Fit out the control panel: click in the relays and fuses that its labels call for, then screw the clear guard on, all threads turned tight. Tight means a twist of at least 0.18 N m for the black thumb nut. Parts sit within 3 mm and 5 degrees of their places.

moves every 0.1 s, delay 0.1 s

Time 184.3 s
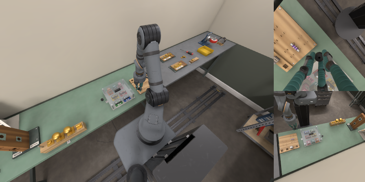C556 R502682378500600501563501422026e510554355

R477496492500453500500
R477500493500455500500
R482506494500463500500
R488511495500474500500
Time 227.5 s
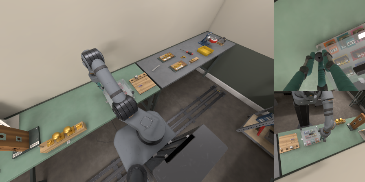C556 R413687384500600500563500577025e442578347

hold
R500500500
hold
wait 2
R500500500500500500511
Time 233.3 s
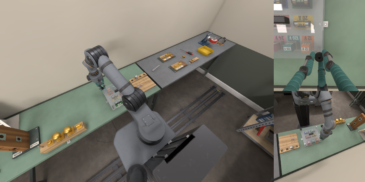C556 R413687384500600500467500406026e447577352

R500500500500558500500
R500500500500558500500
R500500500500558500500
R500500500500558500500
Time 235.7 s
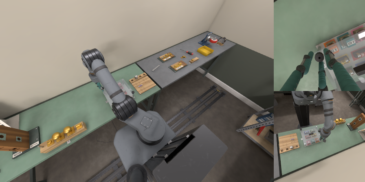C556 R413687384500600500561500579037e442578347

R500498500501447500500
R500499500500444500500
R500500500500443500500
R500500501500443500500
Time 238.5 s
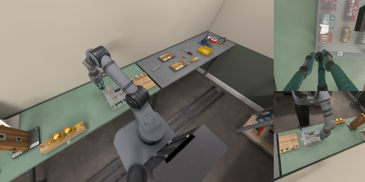C556 R413687384500600500598500481026e449578353

R500500500501554500500
R500500500501558500500
R500500500500558500500
R500500500500558500500
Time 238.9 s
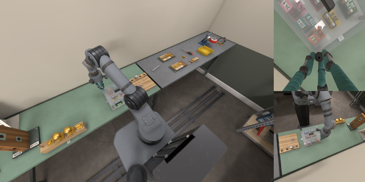C556 R413687384500600501554500416026e448578352

R500500500500558500500
R500500500500559500500
R500500500500558500500
R500500500501558500500
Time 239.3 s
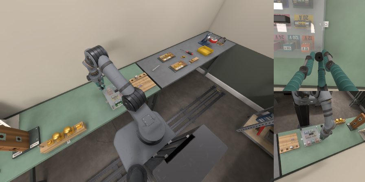C556 R413687384500600500469500405026e446577352

R500500500501558500500
R500500500500558500500
R500500500500559500500
R500500500500559500500
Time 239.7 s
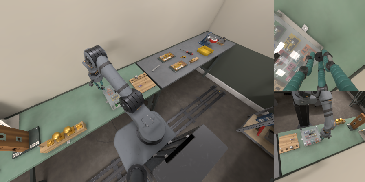C556 R413687384500600500407500464026e445577351

R500500500500558500500
R500500500501558500500
R500500500501558500500
R500500500500558500500
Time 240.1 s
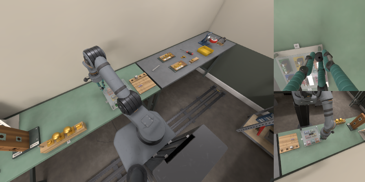C556 R413687384500600501413500550026e444576350

R500500500500558500500
R500500500500558500500
R500500500500559500500
R500500500500559500500
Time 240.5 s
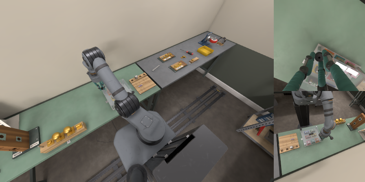C556 R413687384500600500484500599026e443577348

R500500500500558500500
R500500500500558500500
R500500500500543500500
R500500500500519499500
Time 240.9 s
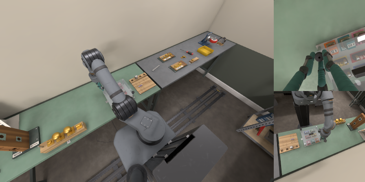C556 R413687384500600500564500577026e442578347

hold
R500500500500500500500
hold
R500500500500500500511
hold
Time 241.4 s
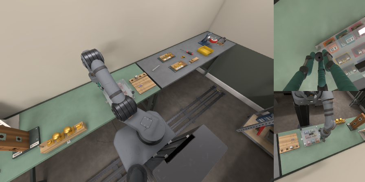C556 R413687384500600500571500571026e442578346

hold
hold
hold
R500499500500485500500
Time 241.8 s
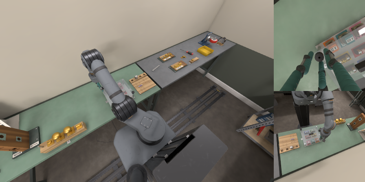C556 R413687384500600500571500571037e442578346

R500499500500461501500
R500499500500447501500
R501500501500443500500
R500500501500443500500
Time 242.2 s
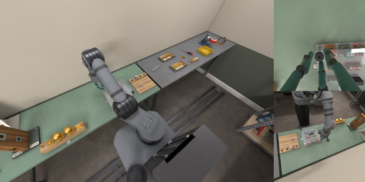C556 R413687384500600500518500598037e442577347

R500500500500443500500
R500500500500443500500
R500500500500443500500
R500500500500442500500
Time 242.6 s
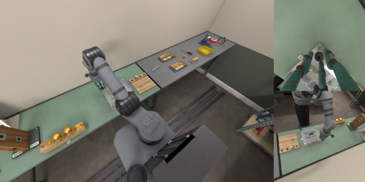C556 R413687384500600501437500577037e443577349

R500500500499443500500
R500500500499443500500
R500500500500443501500
R500500500500443501500
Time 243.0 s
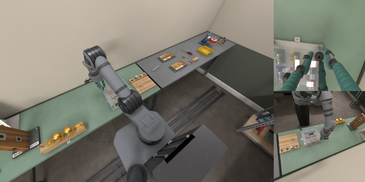C556 R413687384500600500400500501037e444577350

R500500500500443500500
R500500500500443500500
R500500500500443500500
R500500500500443500500
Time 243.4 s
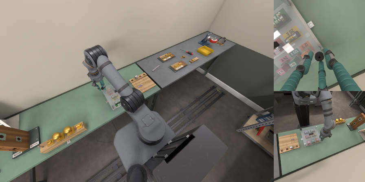C556 R413687384500600501435500424037e446576351

R500500500500443500500
R500500500500443500500
R500500500500443500500
R500500500500442499500
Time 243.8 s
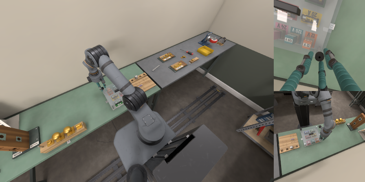C556 R413687384499600501516501401037e447577352

R500500500500443499500
R500500500500443500500
R501500500499443500486
R501500500500458500500
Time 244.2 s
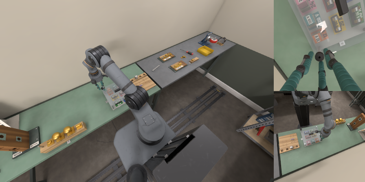C556 R413687384500600501586501449037e448578353

R500500500500481500500
hold
hold
R501500500500516500500
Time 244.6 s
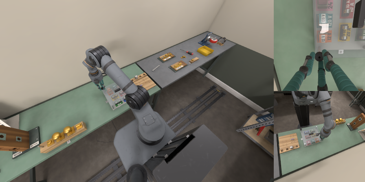C556 R413687384500600500597500475026e449578353

R500500500500539500500
R500500500500553500500
R500500500500557500500
R500500500500557500500
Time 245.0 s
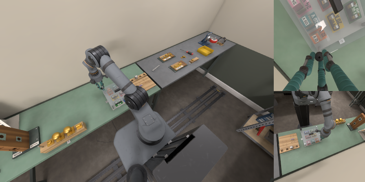C556 R413687384500600501566501424026e448578353

R500500500500557500500
R500500500500557500500
R500500500500558500500
R500500500500558500500
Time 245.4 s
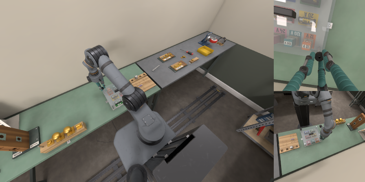C556 R413687384500600501484501401026e447577352

R500500500500557500500
R500500500500557500500
R500500500500557500500
R500500500500557500500
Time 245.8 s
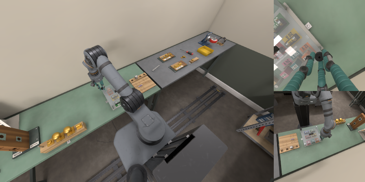C556 R413687384500600500414500449026e446576351

R500500500500557500500
R500500501500557500500
R500500501500557500500
R500500501500558500500
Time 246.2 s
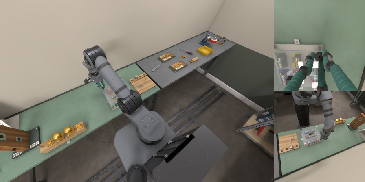C556 R413687384500600500405500532026e444576350

R500500500500558500500
R500500500500557500500
R500500500500557500500
R500500501500557500500
